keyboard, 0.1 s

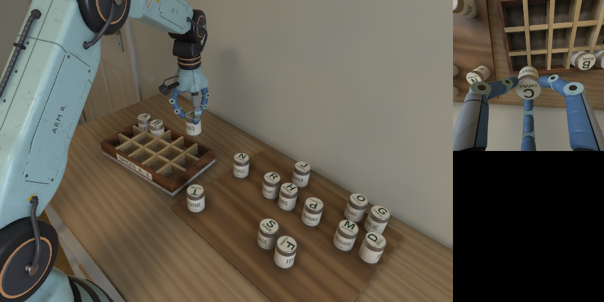R -88 518 821, 1 100 1, -32 0 95, 38, tips 0 -27 146, 24 14 146, -22 13 146. Base. Camera 678, 1 62 79, 100 -1 0

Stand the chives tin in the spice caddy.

> a18 f1 w9 q1 x15
